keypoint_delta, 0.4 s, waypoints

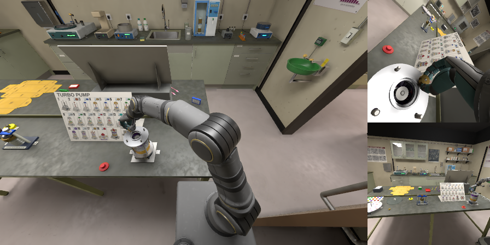R -267 490 374, -3 100 1, -94 -3 34, 20, tips 10 24 104, 20 56 105, 6 56 105. Base. Head 0 50. Camera 688, 0 77 64, 100 0 0

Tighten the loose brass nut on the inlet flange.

R498501496473499498533499517t506515496i499496499m499492498 B500500500
